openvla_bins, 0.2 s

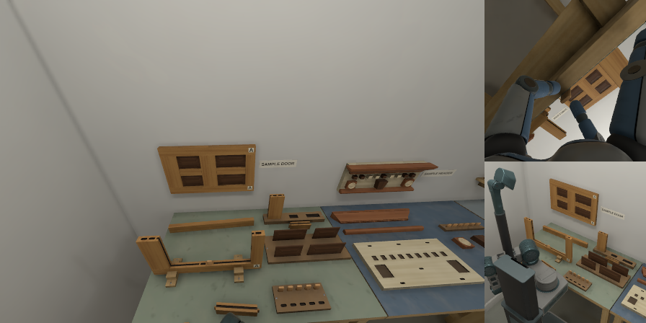R -194 590 536, -6 -49 87, 0 -87 -49, 30, tips 0 -24 157, 124 0 138, 0 24 157, -124 0 138. Base. Camera 785, 0 -86 -52

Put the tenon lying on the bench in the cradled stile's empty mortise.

128 128 128 128 128 128 38 128 132 127 128 128 128 128 124 128 128 128 128 128 128 128
